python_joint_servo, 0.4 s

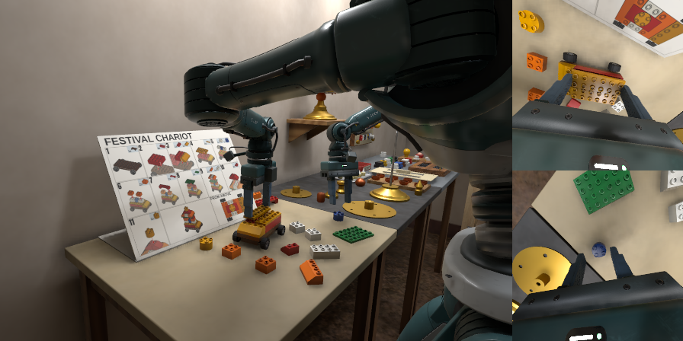R joints 93 63 -123 111 -89 64 -107, 357 -292 65, -16 9 -98, 48 88 0, 45. L joints 79 6 -99 75 -99 77 82, 471 -27 79, 1 0 -100, 19 -98 0, 88. Torso joints 425. Base. Camera -24 586 346, 62 -76 -21, -77 -64 3
right.servo_j([1.615, 1.103, -2.139, 1.931, -1.554, 1.112, -1.863])
right.gripper.move(0.045)
left.servo_j([1.377, 0.106, -1.735, 1.307, -1.720, 1.342, 1.424])
left.gripper.move(0.088)
torso.move(0.425)
base.move(0.000, 0.000, 0.000)

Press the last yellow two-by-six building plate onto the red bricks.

left.servo_j([1.367, 0.103, -1.741, 1.301, -1.727, 1.332, 1.425])
left.gripper.move(0.078)
